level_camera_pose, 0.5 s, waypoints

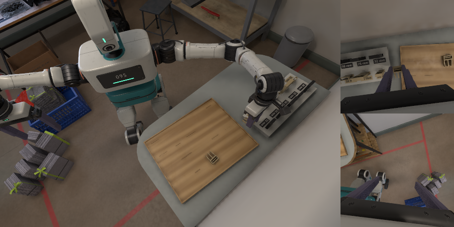R -589 602 289, 0 100 0, -97 0 -23, 128. L 286 745 358, 4 100 -5, -78 0 -63, 32. Base. Camera 833, -9 87 49, 99 11 0
R353650322500600500403500477128 L572686340504600495422500437032 B500500500

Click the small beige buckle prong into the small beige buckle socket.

L610674362540579453423501436000
